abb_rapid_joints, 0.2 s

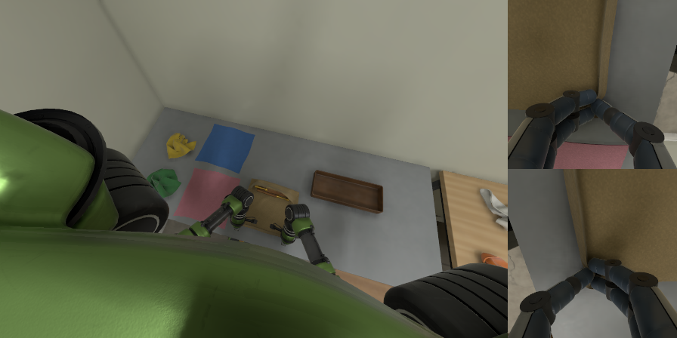R joints -32 -19 93 20 -107 32, 208 -101 819, 1 0 -100, 100 0 1, 0, tips 0 -7 146, 12 4 147, -12 4 147. L joints -26 -21 94 17 -108 26, 204 128 819, 1 0 -100, -100 0 -1, 0, tips 0 7 146, 12 -4 146, -12 -4 147. Torso joints 801. Base. Head 18 66. Camera 88 19 1784, 39 13 -91, 30 -95 0
T_ROB_R: MoveAbsJ [-31.6,-19.2,92.7,20.2,-107.3,31.9], vmax, fine, tool0;
T_ROB_R: g_MoveTo 0.0;
T_ROB_R: Set_thumb [0.0,-7.3,145.6];
T_ROB_R: Set_index [11.5,4.5,147.0];
T_ROB_R: Set_middle [-11.5,4.5,147.3];
T_ROB_L: MoveAbsJ [-25.8,-21.5,94.2,17.0,-108.4,26.1], vmax, fine, tool0;
T_ROB_L: g_MoveTo 0.0;
T_ROB_L: Set_thumb [0.0,6.9,145.6];
T_ROB_L: Set_index [11.5,-4.4,146.3];
T_ROB_L: Set_middle [-11.5,-4.1,147.2];
Set_torso [801.4];
Set_base [0.0,0.0,0.0];
Set_head [17.8,65.6];

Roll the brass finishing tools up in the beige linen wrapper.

T_ROB_R: MoveAbsJ [-32.9,-21.3,97.4,19.1,-106.5,33.2], vmax, fine, tool0;
T_ROB_R: Set_thumb [0.0,2.3,141.6];
T_ROB_R: Set_index [11.5,-3.4,143.6];
T_ROB_R: Set_middle [-11.5,-3.8,143.8];
T_ROB_L: MoveAbsJ [-26.8,-23.5,98.8,16.3,-107.8,27.5], vmax, fine, tool0;
T_ROB_L: Set_thumb [0.0,-2.1,141.8];
T_ROB_L: Set_index [11.5,1.5,143.6];
T_ROB_L: Set_middle [-11.5,3.6,143.2];
Set_base [0.1,0.0,0.0];
